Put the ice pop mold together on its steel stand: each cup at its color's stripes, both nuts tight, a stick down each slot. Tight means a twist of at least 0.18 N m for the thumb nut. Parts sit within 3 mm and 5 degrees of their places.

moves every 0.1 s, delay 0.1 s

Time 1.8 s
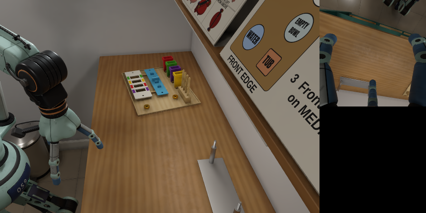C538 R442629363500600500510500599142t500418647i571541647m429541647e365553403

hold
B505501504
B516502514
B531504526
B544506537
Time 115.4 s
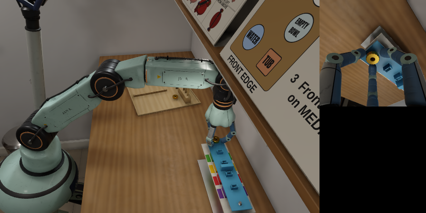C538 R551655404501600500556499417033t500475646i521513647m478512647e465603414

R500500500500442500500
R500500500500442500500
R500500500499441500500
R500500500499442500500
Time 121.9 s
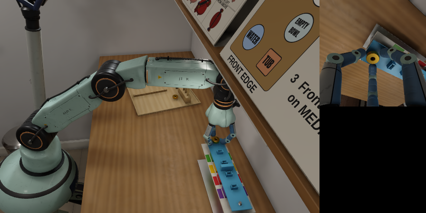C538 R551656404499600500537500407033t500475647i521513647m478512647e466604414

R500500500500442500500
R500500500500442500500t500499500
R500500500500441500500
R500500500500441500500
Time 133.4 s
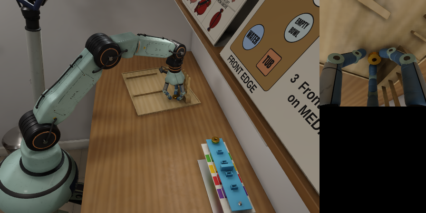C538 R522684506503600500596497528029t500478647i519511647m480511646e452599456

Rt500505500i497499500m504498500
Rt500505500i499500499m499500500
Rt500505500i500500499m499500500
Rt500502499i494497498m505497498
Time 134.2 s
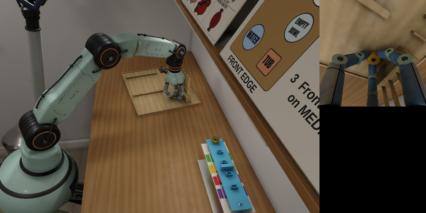C538 R522684506503600500596497528022t500483646i517509647m482510647e452599456

hold
R498493499
R494485499
R488479498
R484477497
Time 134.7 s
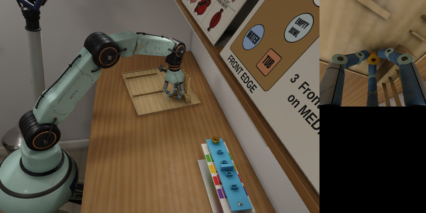C538 R520680506504600500596496528022t500483646i517509647m482510647e450596455

R483479497
R483484497
R489491498
hold
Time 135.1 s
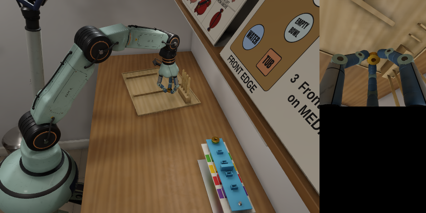C538 R513672505504600500596496528022t500483646i517509647m482510647e444590452

hold
hold
hold
Ri487495494m513496494
R500501500
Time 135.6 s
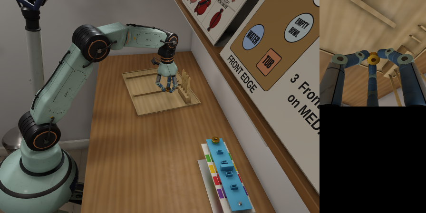C538 R513671505504600500596497528022t500483646i517509647m482510647e444590452

hold
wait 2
B500499500
B500495500
B500490500
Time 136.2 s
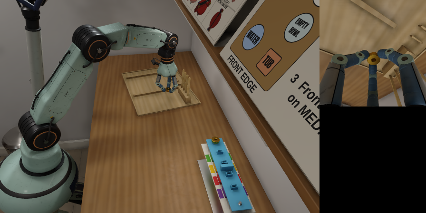C538 R513672505503600500596497528022t500483646i517510647m482510646e445590451

B500484500
B500480500
B500475500
B500472499
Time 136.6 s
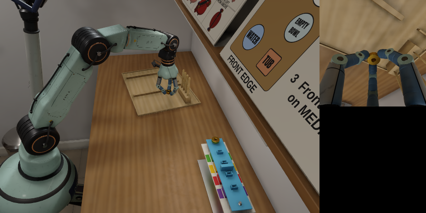C538 R514672497503600500596497528022t500483646i517510647m482510646e446590443

B500468499
B500466500
B500465500
B501465499
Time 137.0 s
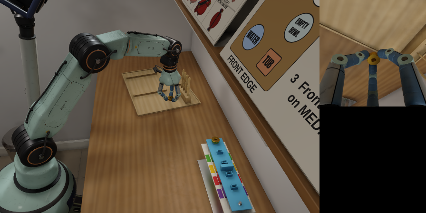C538 R516672483503600500596497528022t500483646i517510647m482510646e448590428

B501465499
B500465500
B500467500
B500470500
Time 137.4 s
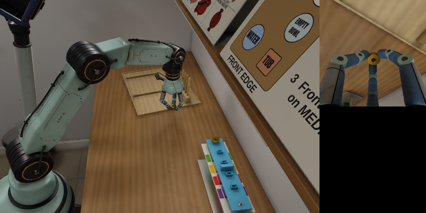C538 R518672467503600500596497528022t500483646i517510647m482510646e450590413

B500473500
B500477500
B500481499
B500486499
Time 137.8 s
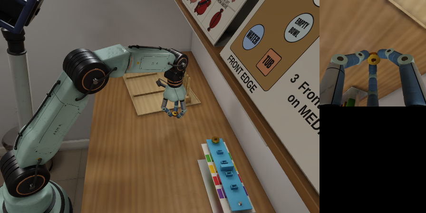C538 R519672456503600500596497528022t500483646i517510647m482510646e451590402

B500491500
R500500501
hold
hold
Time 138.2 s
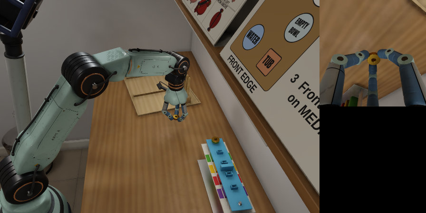C538 R520672453503600500596497528022t500483646i517510647m482510646e451590400

hold
hold
hold
hold
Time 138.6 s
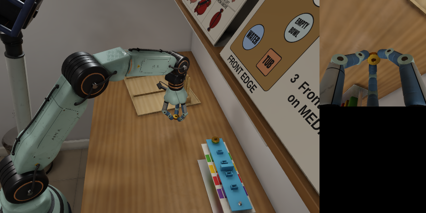C538 R520672453503600500596497528022t500483646i517510647m482510646e451590400

R499497487i487496495
R499495473500499500500
R499491458500494500500
R500490448500488500500
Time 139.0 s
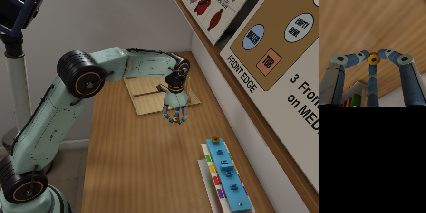C538 R519670442504600500595496531022t500483646i517511647m482511646e448585394

R503488442499477501500
R507487438498467501500
R511487437499459500500
R514488438499455499500
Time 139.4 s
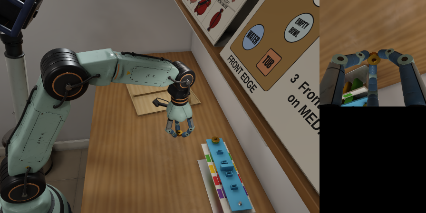C538 R522664415503600502571497571022t500484646i517511647m482511646e443579382

R516487437498452496500i487494494
R516488439497451494500
R516487439496450494500
R517488440496451493500
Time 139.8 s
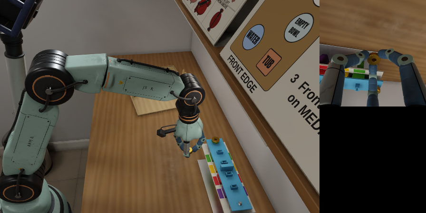C538 R528659388508600503505497600022t500484646i517510647m482511646e440577375

R520487439495450493500
R522487440494451493500
R528489443493455493500
R534490447493458493500
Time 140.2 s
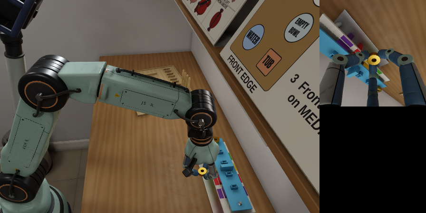C538 R538653362516599504437507577022t500484646i517510647m482511646e443578368

R538495460494466492500
R539500473495474492500
R530502487496484501500
R519503497497493511500
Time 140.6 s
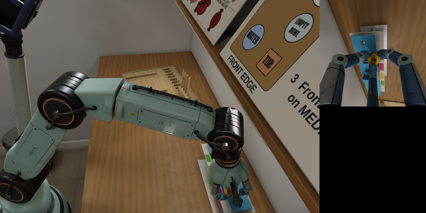C538 R553652349519598505412515546022t500484646i517510647m482511646e456587363

R514503502497497515500
R513503501497498516500
R508503501498499512500
hold
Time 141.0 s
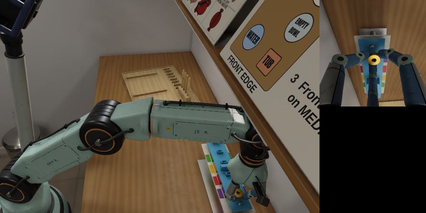C538 R558653349500600502409499543022t500484646i517510647m482511646e471602361

hold
hold
hold
R501500498
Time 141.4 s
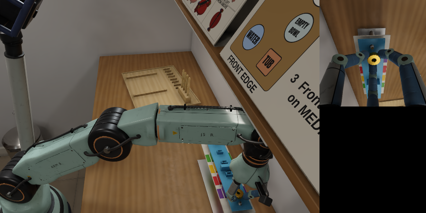C538 R558653349497600502410497542022t500484646i517510647m482511646e475607360

R501500496499500501500
R502500495499500502500
R502501495500500502500
R502501495500500502500t500506497m514496494
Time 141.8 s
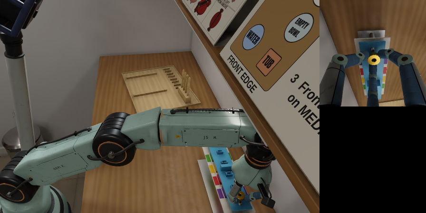C538 R558654347495600501410495543022t500484646i517510647m482511646e478612359

R501500495
R501501495500500501500
R500501496500500501500
R500502498
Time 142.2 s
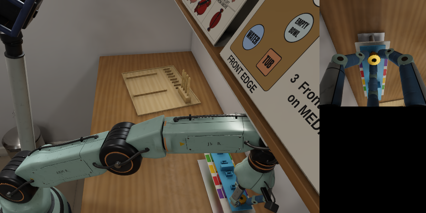C538 R559654345494600501410494543022t500484646i517510647m482511646e481617358

R500502500
R500502500
R500502500
R500502500
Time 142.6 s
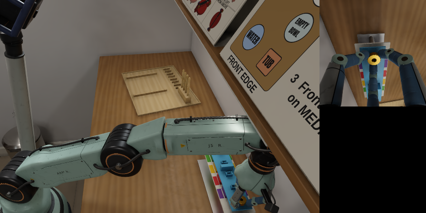C538 R559655345493600501410494543022t500484646i517510647m482511646e481618357

R500502500
hold
R500501500
hold
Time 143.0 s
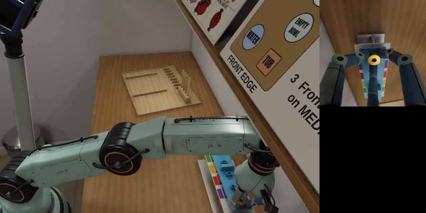C538 R559655345493600501410494543022t500484646i517510647m483512646e480617358

R500500500t500506498m513494494
hold
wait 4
R499500500500525500500t500507497i484494493m515493493
R499500499499549500500t500508496i483493492m516493492
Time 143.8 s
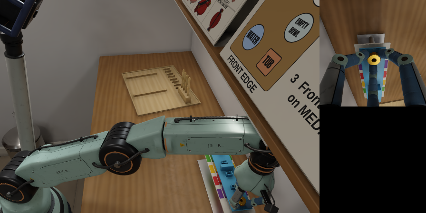C538 R558655345494600502417494556022t500483646i518510647m483511646e480616357

R499500499499558500500
R498500499500558500500m516492492
R498500500500558500500i483494492
R498500500500558500500m515492493
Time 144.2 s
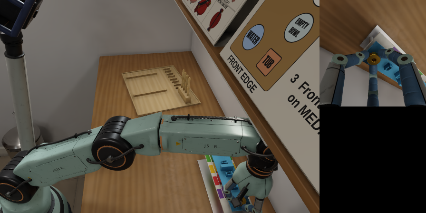C538 R558655345497600505490494599022t500483646i517510647m483511646e476610357

R498500500500558500500
R498500501500558500500
R498500501500558500500
R499500502499559500500
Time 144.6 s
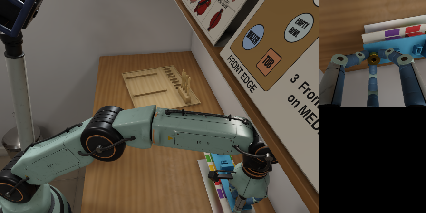C538 R557655345503600505571494571022t500483646i517510647m482511646e471602358

R499500502499559500500
R500500502500558499500
R500500502500558499500
R500500502500559500500
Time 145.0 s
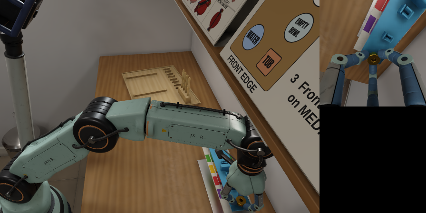C538 R557655346507600500599493490022t500483646i517510647m482511646e468598360

R501500502500559500500
R501500502500558500500
R502500502500558500500
R502500501500559500500
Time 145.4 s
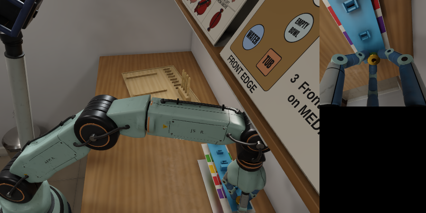C538 R558655346505600495555493417022t500483646i517510647m482511647e469600362

R502500501499559500500
R502500501499559500500
R502500500500559499500
R502500499500558499500
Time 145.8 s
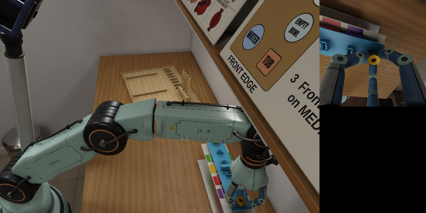C538 R558655346499600493469493405022t500484646i517510647m482511647e473605362

R502500499500558500500
R501500499499558500500
R501500499499558500500
R501500499500555500500t500508497m517492491
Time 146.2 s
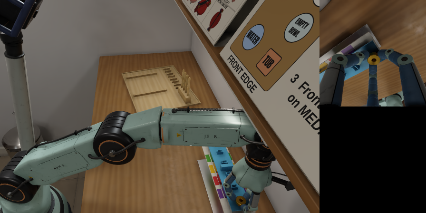C538 R559655346494600495407493464022t500484646i517510647m482511647e478613360

R500500499500534500500
hold
R500500500500502500500
hold
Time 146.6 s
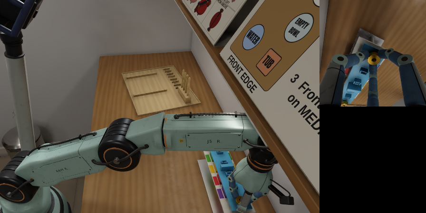C538 R559655345493600497400493493022t500484646i517510647m483511646e480615359

hold
R500500500500499500500t500506497i487495494m512494494
R500500500500494500500t500502499i496498498m504498498
R500500500500474500500t500499500i501501500m499501500
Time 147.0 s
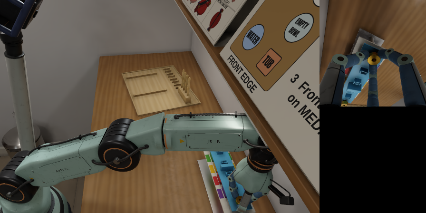C538 R559655345493600497401493492022t500483646i517510647m482511646e480615359

R500500500500453500500t500497500i503501500m498502500
R499500500501444500500t500495500i505502500m497503500
R499500500501442499500t500493500m496503500
R499499500501442499500
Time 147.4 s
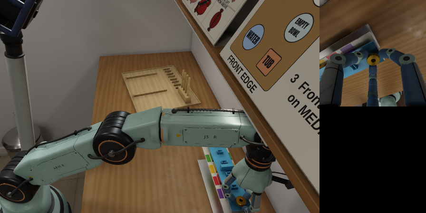C538 R559656345496600494429493429030t500479646i520512647m479513647e477610360

R499499500501442500500i501500500m500499500
R500500500501441500500
R500500500501441500500
R499499500501441500500
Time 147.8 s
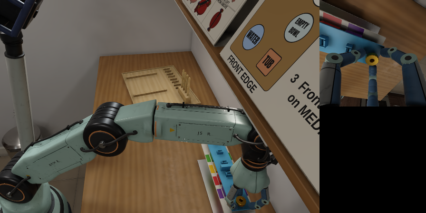C538 R558655346502600495510495401035t500475646i522513647m478513647e472604361

R499500499500441501500
R500499500500442501500
R500500500501442501500
R500500500501442501500
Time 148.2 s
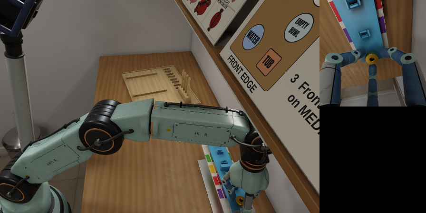C538 R558655346504600498584496446034t500475646i522513647m478512647e471602361

R500500500500441501500
R500500500500441501500
R500500500500442501500
R500500499499442501500
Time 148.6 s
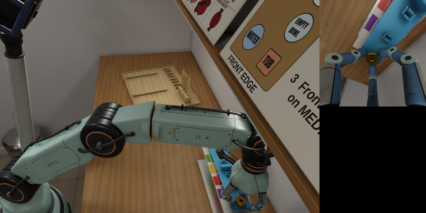C538 R558655346502600501591498541034t500475646i522513647m478512647e472604359

R500500499499441500500
R500500500500441500500
R499500500499441501500
R499500500499442500500
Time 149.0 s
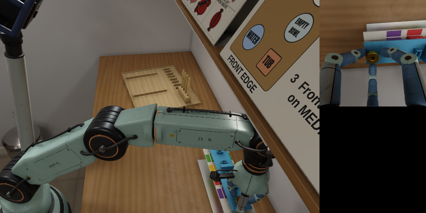C538 R558655345500600501524499597034t500475646i522513647m478512647e474606359

R500500501500442500500
R500500500499442500500
R500500500499442500500
R499499501500441499500
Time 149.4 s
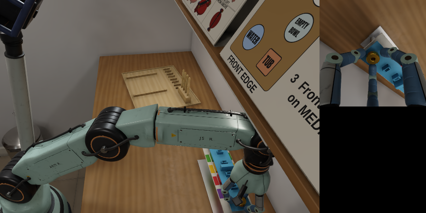C538 R558655345499600500440500580034t500475646i522513647m478512647e474606359

R500500500500445499500
R500500500500467500500
R500500500500489500500
R500500500500498500500
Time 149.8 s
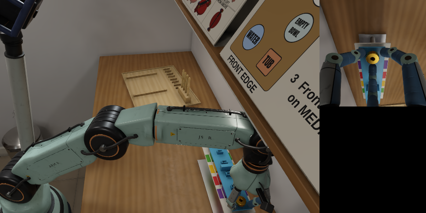C538 R558655345500600499408500539034t500475646i522513647m478512647e473605360

hold
hold
R501500500500501500500t500504500i495497499m504498500
R501501500500502499500
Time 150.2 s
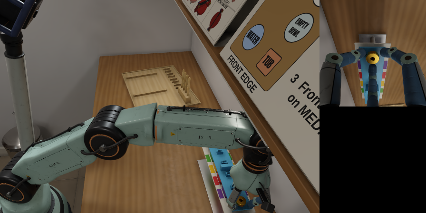C538 R558655345500600499408500539034t500475646i522513647m478512647e473605360

R500501500500503499500i495497500m504498500
R499500500500506500500t500504500i498499500m504498500
R500500500500526500500t500504501i500501500m505497500
R500500500500547500500t500499500i498499499m502499499
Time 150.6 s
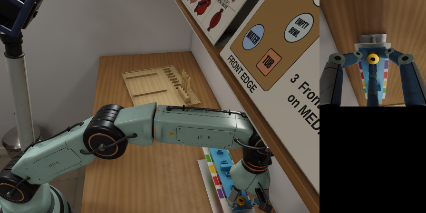C538 R558655345500600499417501556025t500480647i519510647m482511647e473605360

R500500500500556500500t500503498i492496496m506496496
R500500500500558500500t500507496i487492494m510493494
R500500500500559500500t500511495i485492493m512491493
R500499499500558500500t500510496
